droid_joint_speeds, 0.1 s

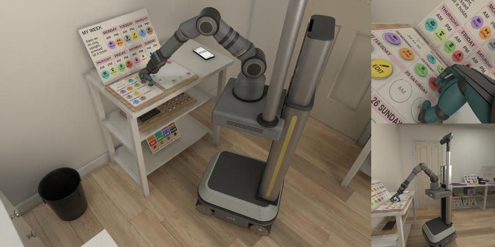R joints -16 42 -9 97 124 -16 -96, 590 31 17, 1 0 -100, 92 -39 1, 26, tips 13 13 91, 13 65 91, 5 36 62. Torso joints 503. Base. Camera -86 1085 877, 29 -67 -68, -92 -39 -1

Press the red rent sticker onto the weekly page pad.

[0.05, -0.17, 0.04, 0.13, 0.01, -0.03, -0.07, 0.68, 0.000, 0.000, 0.000, 0.000, 0.000, 0.000, 0.000, 0.000, 0.000, 0.000, 0.000, 0.000, 0.00]
